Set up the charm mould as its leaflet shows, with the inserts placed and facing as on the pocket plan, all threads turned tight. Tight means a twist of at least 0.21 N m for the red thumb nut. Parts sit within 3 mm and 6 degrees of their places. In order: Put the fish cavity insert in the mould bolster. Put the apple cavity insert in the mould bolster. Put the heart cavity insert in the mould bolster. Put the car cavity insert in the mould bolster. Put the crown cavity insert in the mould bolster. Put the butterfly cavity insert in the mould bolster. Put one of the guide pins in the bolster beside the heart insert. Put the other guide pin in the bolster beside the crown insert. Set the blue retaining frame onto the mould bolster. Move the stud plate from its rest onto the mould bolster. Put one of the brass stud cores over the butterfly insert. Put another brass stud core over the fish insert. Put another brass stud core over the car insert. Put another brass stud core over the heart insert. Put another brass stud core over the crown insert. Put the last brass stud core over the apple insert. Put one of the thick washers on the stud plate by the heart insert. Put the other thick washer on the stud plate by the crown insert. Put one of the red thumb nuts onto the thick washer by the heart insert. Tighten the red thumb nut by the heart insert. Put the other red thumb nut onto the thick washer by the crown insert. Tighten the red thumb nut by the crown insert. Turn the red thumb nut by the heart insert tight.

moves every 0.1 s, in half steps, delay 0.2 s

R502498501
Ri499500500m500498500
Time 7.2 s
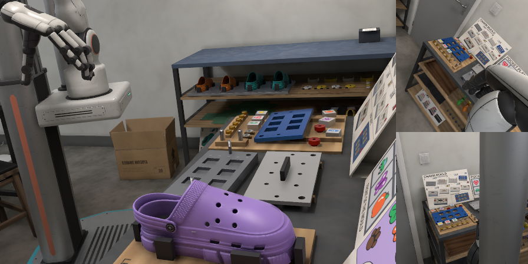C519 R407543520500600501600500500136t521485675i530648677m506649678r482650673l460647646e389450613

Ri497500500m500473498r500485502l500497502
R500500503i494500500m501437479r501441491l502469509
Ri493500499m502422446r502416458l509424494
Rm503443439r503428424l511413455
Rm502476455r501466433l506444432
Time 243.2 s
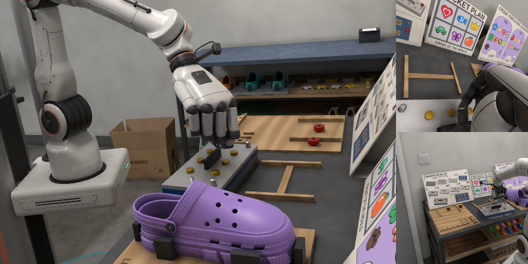C519 R505587476498600501550502413000t523557654i527574655m509563592r486560582l469558575e399488548

R564500590513498506500
R564500590513498506500
R564500590513500506500
R562500589513500506500
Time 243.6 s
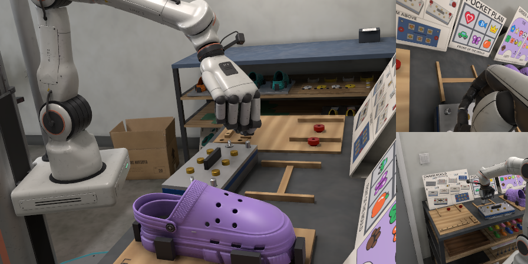C519 R519587496493599509549512414000t523557654i527574655m509562593r486560583l469558575e407489546

R562500589513500506500
R562502589513500503500
R555516578513498503500
R547530566510498503500t505511495i502490494
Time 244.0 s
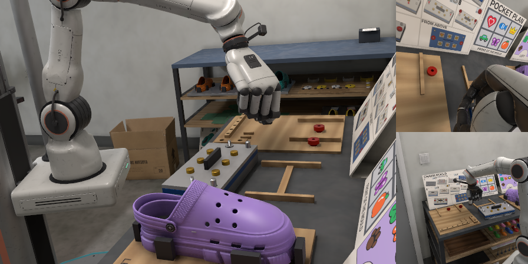C519 R533587515488598517548521415000t524557653i527575656m509562593r486560583l469558575e419491545

R529546541
R510552516503500500500t505512494i502489493m500501500
R500550500
R497540497t505513493i503488492m500501499r500500499l500501499
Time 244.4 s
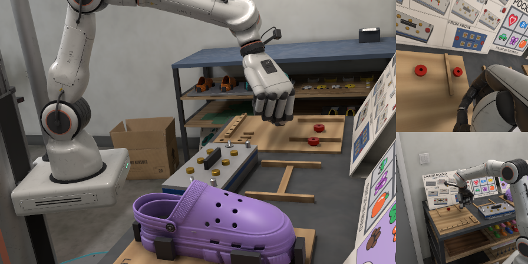C519 R541595528486597522548526416000t525557654i527575656m509562593r486560583l469558575e430495546

R498524499
R498506499501500498500t505514493i503487491m500500498r500500498
Ri499486490l501500499
Rt503512495i499488492m500500498r499501498
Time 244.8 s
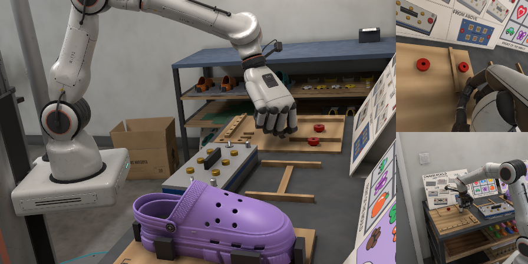C519 R541602528486596523548527417000t527557654i532574656m509564592r486560582l469559574e433496546

R497500500t504514493l500501499
R497502500m500501499l500501499
R497504500i503487492
R497506500m500500499r500500499
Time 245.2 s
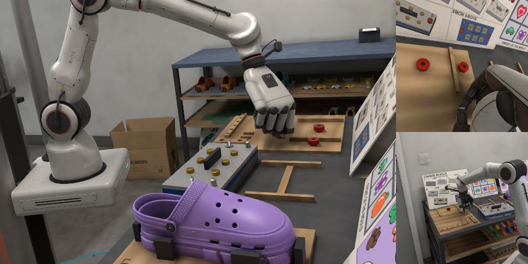C519 R541603528486596523548527417000t525557654i527575656m509564590r485561580l469559573e432496546

R496508499
R496508499
R497506500
hold
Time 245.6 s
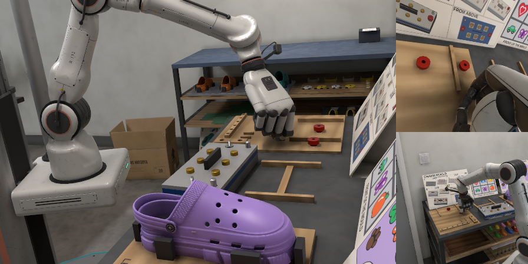C519 R541604528486596523548527417000t525557654i527575656m509564589r485561580l469560572e433496546

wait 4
R497498497
hold
hold
hold
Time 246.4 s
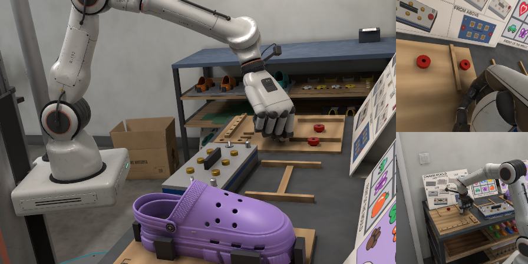C519 R540605528486596523548527417000t525557654i527575656m509564589r485561580l469560572e433496546

R498498499t502507497i501493496
R500498497t499500500i500499500
R501498496t500499500i500501500
Rt500498500i500502500
R500498497t501498500i500502500
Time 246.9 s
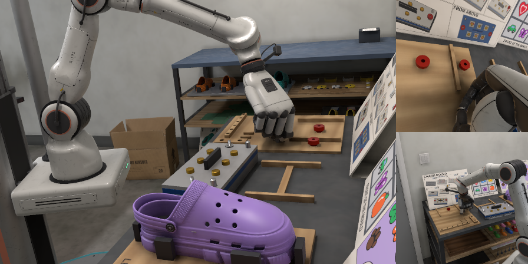C519 R541605527486596523548527417000t525557654i526575656m509564589r485561580l469560572e433496546

R498496496t501497500i500503500
R499498494t500491500i499510500m500499506r500499502l501497503
R501498496t499487502i498514500m500499508r500497509l500498504
Rt499490501m500501510r500499507l501497508
